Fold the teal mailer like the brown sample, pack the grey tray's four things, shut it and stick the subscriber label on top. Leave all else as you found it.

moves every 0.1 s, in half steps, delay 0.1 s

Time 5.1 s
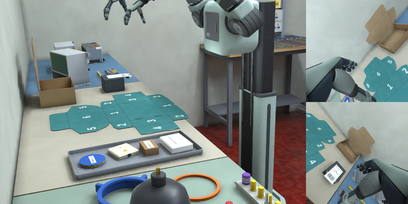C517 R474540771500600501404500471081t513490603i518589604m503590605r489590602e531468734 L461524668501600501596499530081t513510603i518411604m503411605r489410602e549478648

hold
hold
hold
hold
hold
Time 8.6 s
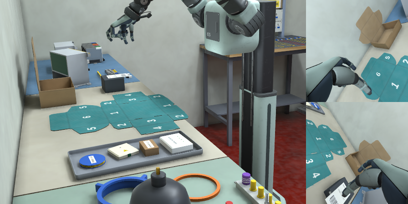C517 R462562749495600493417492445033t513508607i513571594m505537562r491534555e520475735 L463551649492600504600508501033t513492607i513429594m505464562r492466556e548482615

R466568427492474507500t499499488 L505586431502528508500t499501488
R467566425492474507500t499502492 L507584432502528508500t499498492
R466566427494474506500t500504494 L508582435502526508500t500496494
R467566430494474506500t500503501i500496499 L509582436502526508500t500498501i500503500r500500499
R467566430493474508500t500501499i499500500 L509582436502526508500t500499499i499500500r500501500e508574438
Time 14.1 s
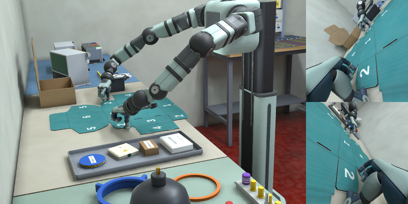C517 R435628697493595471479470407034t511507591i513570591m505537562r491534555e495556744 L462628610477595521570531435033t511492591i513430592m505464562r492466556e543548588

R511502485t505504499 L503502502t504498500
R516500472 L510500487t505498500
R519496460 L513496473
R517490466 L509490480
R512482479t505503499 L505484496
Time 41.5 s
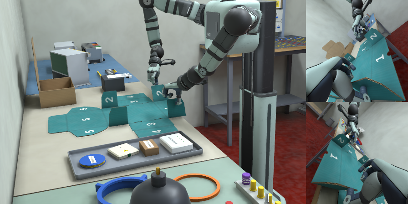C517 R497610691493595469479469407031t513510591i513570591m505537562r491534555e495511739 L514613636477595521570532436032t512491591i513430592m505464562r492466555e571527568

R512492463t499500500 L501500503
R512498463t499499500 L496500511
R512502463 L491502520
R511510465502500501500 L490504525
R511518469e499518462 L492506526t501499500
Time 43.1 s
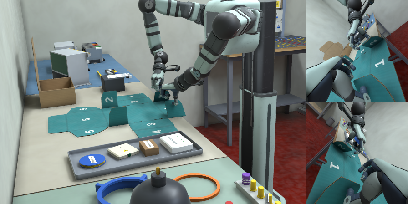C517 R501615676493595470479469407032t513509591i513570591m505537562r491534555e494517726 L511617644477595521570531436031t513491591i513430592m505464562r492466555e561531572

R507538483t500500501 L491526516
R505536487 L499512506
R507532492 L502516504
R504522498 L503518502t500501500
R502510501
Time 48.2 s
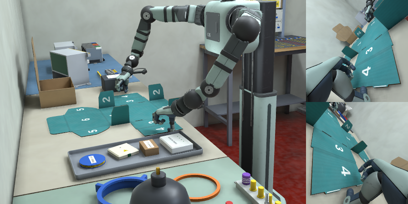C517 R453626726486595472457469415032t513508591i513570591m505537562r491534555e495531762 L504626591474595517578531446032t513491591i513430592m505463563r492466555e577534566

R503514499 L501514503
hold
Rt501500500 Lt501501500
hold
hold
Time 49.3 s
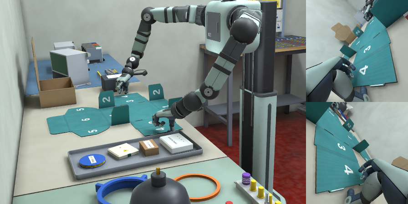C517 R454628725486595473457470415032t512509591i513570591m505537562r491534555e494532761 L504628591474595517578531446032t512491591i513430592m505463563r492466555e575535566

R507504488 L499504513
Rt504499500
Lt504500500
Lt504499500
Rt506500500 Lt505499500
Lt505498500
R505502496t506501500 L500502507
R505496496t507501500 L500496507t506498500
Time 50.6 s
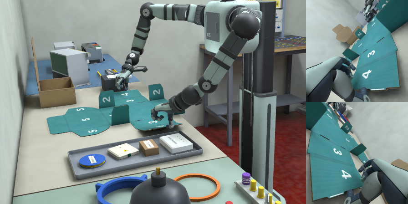C517 R454621723486595473457469415034t511507592i513570591m505537562r491534555e494526760 L503622594474595517578531446033t512493592i513430592m505463563r492466555e577531566

R516458465t507503499 L490458533
R517464459t507503499 L490462538
R517470454 L487468543
R515480458t508502499 L489480540t505497499
R505504487 L498502508
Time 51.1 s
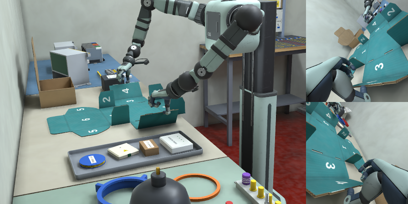C517 R458610714486595473457469415030t516511591i513570591m505537562r491534555e496513755 L500611603474595517578531445030t516490591i513430592m505463563r492466555e578524566

R491524523t500499500 L510520475t501499499
R489538542t495498500 L518536462t498501500
R491542543 L518542464500500500500t496502501
R490538538t496499500 L515538467t496503501
R488532532 L512532468
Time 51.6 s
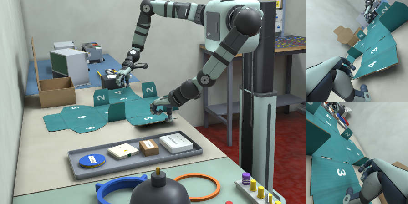C517 R455620722486595472457469415031t514509591i513570591m505537562r491534555e495523760 L503620595474595518578531446031t514490591i513430592m505463563r492466555e578529566

R493538524 L510538475
R498544515 L507544488
R500532507 L505532496
L502512501
hold
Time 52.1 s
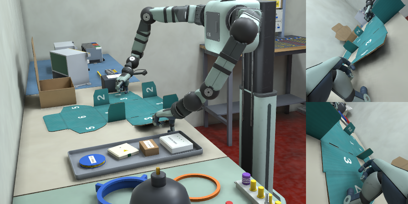C517 R453627726486595472457469415031t513510591i513570591m505537562r491534555e494532762 L504628591474595518578531446032t513491591i513430592m505463563r492466555e575535566

R502502501
R502496501t500499500 L502494501
R505466499 L502476501500504500500
R515434495t500498500 L500456500500506500500
R541436485494492494500t500499500 L488450497500508500500
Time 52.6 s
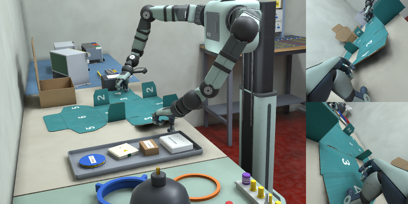C517 R454621725486595472457469415032t513509591i513570591m505537562r491534555e495525761 L503624591475595518577531444032t513491591i513430592m505463563r492466555e577532566

R567460476489486487500 L476460493500508500500
R580482470488482481500 L459474490500508500500
R580492465488482481500 L452486491500508500500
R568510454491488488500 L468494495500506500500
R556528443
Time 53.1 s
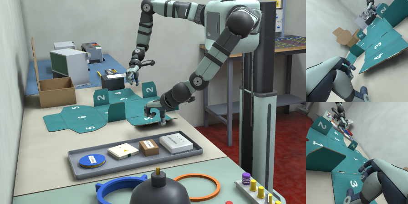C517 R473616716502593463464466413032t513508591i513570591m505537562r491534555e495520760 L495618589476595520573531439032t513491591i513430592m505463563r492466555e571530568

R547544435498498499500
R539548437
R528534452500502500500
R521512468500506500500
R520500474500508500500
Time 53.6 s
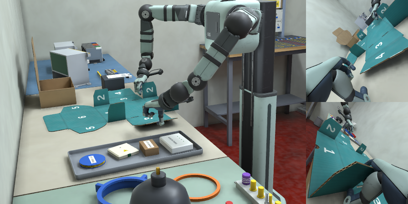C517 R482625702503593462463466414032t513508591i513570591m505537562r491534555e492528752 L495618589476595520573531439032t513491591i513430592m505463563r492466555e571530568

R520498474500508500500t500501500
R518498473500508500500
R518498473500508500500
R521498473500508500500
R520500474499508502500
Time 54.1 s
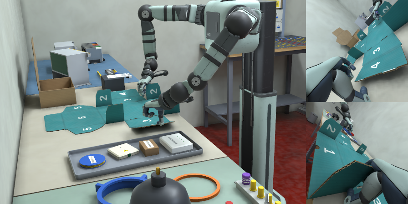C517 R486625695500593462456466417032t512509591i513570591m505537562r491534555e492528748 L495618589476595520573531439032t513491591i513430592m505463563r492466555e571530568

R520500474499506502500
R515494481500506500500
R500474516502506501500
R482456554504506505500
R467454578505506507500
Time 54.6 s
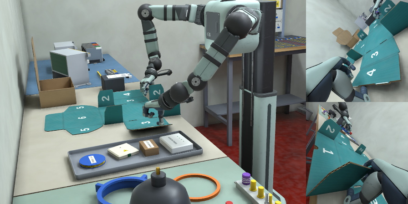C517 R488622694497593463452466419031t513509591i513570591m505537562r491534555e492527748 L495618589476595520573531439032t513491591i513430592m505463563r492466555e571530568

R455460582507506508500e515448534
R447468580508504507500 Le504508498
R443474578506504506500
R438488575506506506500
R435498573507506508500
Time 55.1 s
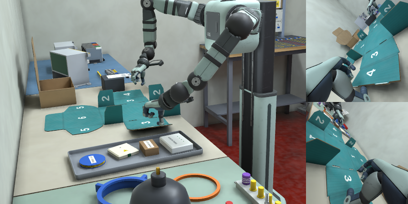C517 R473613716489595469450468419031t513509591i513570591m505537562r491534555e496514759 L495618589476595520573531439032t513491591i513430592m505463563r492466555e572530567

R431508571507504508500
R435510564506504506500
R458506540
R487502515501502503500
hold
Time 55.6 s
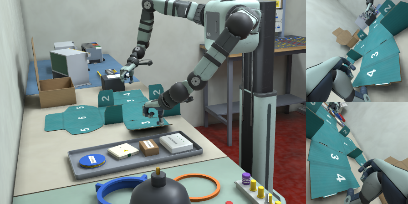C517 R459615729484595473449469420031t513509591i513570591m505537562r491534555e497517764 L495618589476595520573531439032t513491591i513430592m505463563r492466555e572530567

hold
hold
hold
R496514500 L499520502
R491532499 L498540503
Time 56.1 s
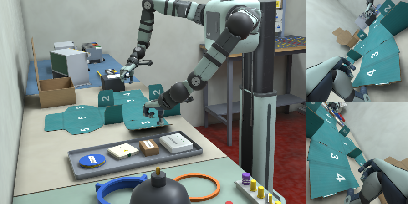C517 R459616729483595473450468420031t513509591i513570591m505537562r491534555e497518764 L495619589476595520573531439032t513491591i513430592m505463563r492466555e571531568

R488542500 L498552503
R488542500500502500500 L498546503
R494540499 L501528503
R500536500 L503510502
R502522501 L503500502
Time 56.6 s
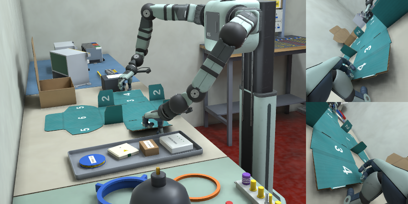C517 R457627729483595473449469420031t513509591i513570591m505537562r491534555e495529763 L494628589476595520573531439032t513491591i513430592m505463563r492466555e567538569

R501508498 L502500504
R504500486 L497500512
R508500474 L495500525
R511500469t500499500 L494500531
R511494469 L495496532
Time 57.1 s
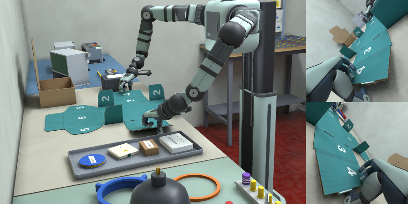C517 R458628725483595474449469420031t512509591i513570591m505537562r491534555e494529761 L493628593476595520573531439032t512491591i513430592m505463563r492466555e566538570

R509470473t501499500 L495470529
R509442473 L495442529
R511428469500500500500 L495428532t502499499
R512430468t503501500 L494428534
R511432460 L491432539t502499499
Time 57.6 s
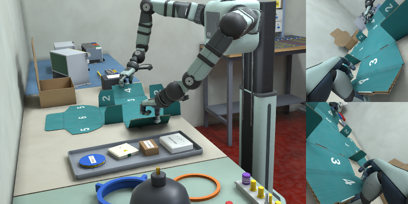C517 R460615717483595474449469420033t512508591i513570591m505537562r491534555e495516757 L491615601476595520573531439032t512491591i513430592m505463563r492466555e567528569

R513436457 L490436545
R515442451 L489442551t501500500
R517446447 L489444556
R517452443 L488450560e490474510
R515464451 L489462551r500500501e484482512
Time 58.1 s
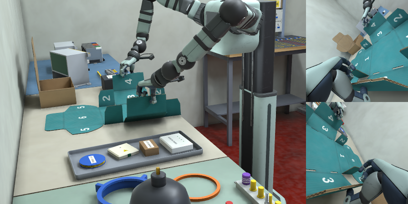C517 R463601706483595474449469420032t513509591i513570591m505537562r491534555e498503751 L488602612476595520573531439032t513491591i513430592m505463563r492466555e567519570

R501498498 L502498501e497504501
R488536553t502501500 L515536446e511530488
R480562583 L522562418500500500500
R478562586 L522562418
R477538591 L524538415
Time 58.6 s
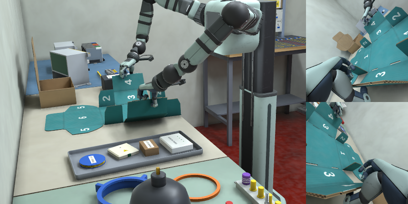C517 R460609715483595474449469420032t514509591i513570591m505537562r491534555e497509756 L490609603476595520572531439032t514491591i513430592m505463563r492466556e569524569

R480502590 L524500415t499500500
R488452565t499500500 L520450438
R495420532 L512418468
R501436510 L506436490
hold
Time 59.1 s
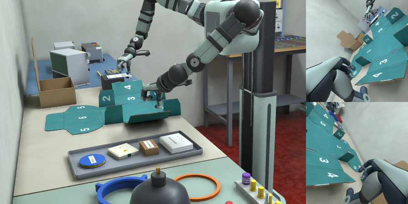C517 R457599729483595474449469420031t513509591i513570591m505537562r491534555e502503763 L494599590475595520572532439032t513491591i513430592m505463563r492466556e578519567

R498498499
L497500501
hold
Rt500496503i500505502m500501504r500500501
Rt501486508i500518504m499509519r500500511
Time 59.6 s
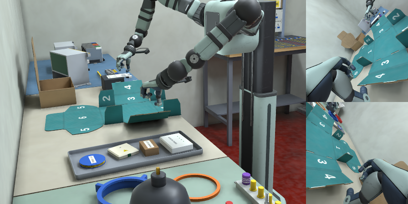C517 R456599728483595474449469420032t513509592i513571592m505537563r491534555e502502763 L494599589476595520572531439032t513491591i513430592m505463563r492466556e578519567

Rt501475507i503532501m498539534r498521536
Rt500467499i504532497m498566526r498553540
Rt499472491i505521495m499566509r497576520
Ri503511495r500562499
hold
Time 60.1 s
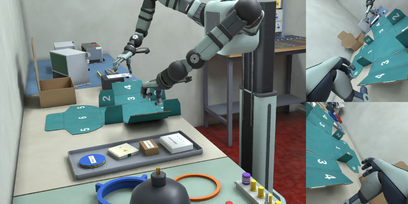C517 R456599728483595474449469420081t513471592i517607591m503606593r489600594e502503763 L494599589476595520572532439032t513491591i513430592m505463563r492466556e578519567

R503498502r501511494 L503498502
Rt500499499i500501500r500503498
Lt500503503i500495502m500500503
Lt501514508i501482504m499490520r500501511
Lt501525508i503468501m498461534r498480535
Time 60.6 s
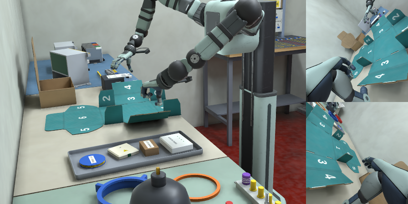C517 R457598729483595474449469420081t513469589i518610590m503610591r489611588e502502763 L494599590476595520572532439034t513492592i513428593m505463564r492466556e578519567

Lt500533499i504468497m498434526r497447540
Lt499528491i504479495m499435509r496424520
Li503489495r500438500
Lm501483493
Lt500502497r501489494
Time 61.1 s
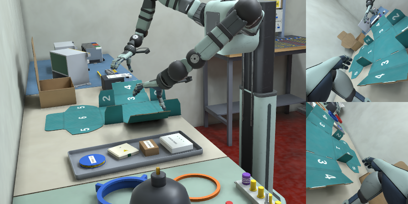C517 R457598729483595474449469420081t513469589i518610590m503610591r489611588e502502763 L494599590476595520572532439081t513530591i517392590m503392593r489395592e578519567

R504500493500498500500t500501501i500498501m500499501r500498501 L504498505498502499500t500499501i500501501m500502502r500502502
R513500457505492499500t500505504i500495504m500495504r500495504 L511496520495508497500t500495505i500505505m500506506r500507506
R524500419511484497500t500508507i500492507m500492507r500492507 L522496538493514496500t500491507i500508507m500509508r500511508
R531498398512480495500t500511508i500490508m500489508r500490508 L529496547491518495500t500489508i500510508m500511508r500512508
R533498395512478495500t500509506i500488508m500489508r500489508 L530496548491518495500i500511508m500512508r500512507e493480508
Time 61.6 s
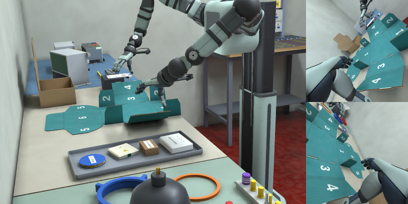C517 R460599715488597478456475414081t513476595i517603596m503603597r489604594e500499752 L497599596480596518568527431081t513523596i518397596m503398598r489400597e578515568

R533500395514478496500t500506504i500488508m500488508r500488507 L529496549491518495500i500512508m500512507r500512506e491480508
R532500396514478496500t500504502i500492505m500490506r500492505 L528494551492518493500t500496502i500512506m500512504r500512503e488482509
R532500396512480495500t500504502i500495503m500495503r500495503 L525494552491520492500t500495503i500512505m500512502r500512501
R530500397512480495500t500505503i500495502m500497502r500496502 L526496550490520494500t500494504i500512503m500511501r500511500
R530498397512480495500t500506503m500499500 L528496551491518495500t500493503i500509501m500511500r500510500
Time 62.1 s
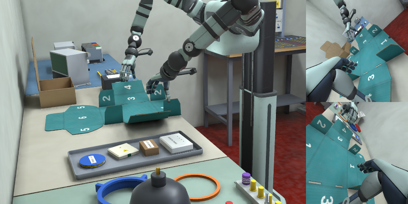C517 R468599690494599487471486405081t513484600i517591604m503591605r490592601e502496733 L504598607487598513557518420081t513515601i518413605m503415605r489417602e576510570

R531500398512478495500t500503501i500494502m500496501r500498501 L528494551491518495500t500492503i500509500m500511500r500510500
R530510404512478495500t500499500i501500500m500499500 L528494551491518495500t500491502i500508500m500511500r500511500
R525524417512482495500t500505501i500499500m500499500 L528496551491518495500t500489501i500509500m500511500r500511500
R519552435508490498500t500502501i500503499m500501500 L525496549492518493500t500489500i500511500m500511500r500512500
R514580455 L521496544491520492500t500489500i500511500m500511500r500505500
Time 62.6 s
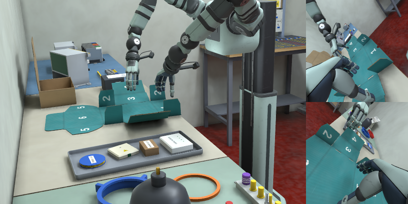C517 R475603665500600498488498401081t513489603i518587605m503589605r490590602e506497712 L511597620494600507544509411060t513502605i517428606m504431605r489433602e571504574

R510598471 L516496540490520494500t500489500i500511500m500505500r500505500
R507600481 L517498535491518495500t500489500i500505500m500504500
R506574490 L521504540493512496500t500489500i500504500
R504544498 L527512546497508498500t500499500m500501500
R502528501 L526528543t500491499i500508499m500504499
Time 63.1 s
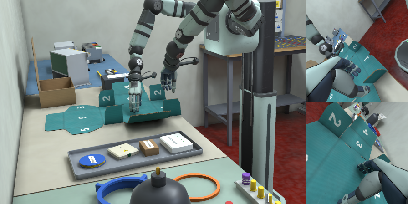C517 R477625658500600498489498401081t513490603i518590604m503590605r490590602e502516705 L516598630499600500530500405034t513486605i517439606m504440605r489439602e564499580

R502526504 L520540533t500499500i500501500m500501500
R501524505 L511530518t500495500
R501524505 L501512505t500493499i500501499m500501500
R503524506504498498500m500502501 Lt500497500i500499500m500499500
Lt500499500i500499500
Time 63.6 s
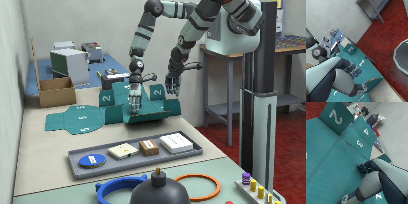C517 R477627657498600496489496401081t513488602i518590604m504588604r490590602e501520705 L520604635499600500529500404025t513480604i517443605m504442605r489439602e559502582

Rt499503501
Rm500504502
Rt499504501
Rm500505502 L497500501
L496500500
Rt498504501m500505501
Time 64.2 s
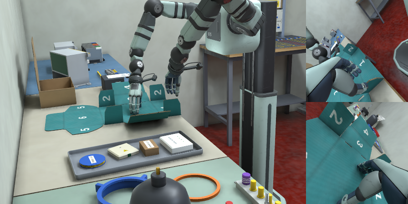C517 R477627658498600496489496401081t514488603i518590604m504588605r490590602e501520705 L519604635499600500529500404027t513481604i517441605m504441605r489439602e559502582

Rt498504501
Rt498505501m499506501
Rt498506501
Rm499506500
Rt498506501m499506500
Rt498506501
hold
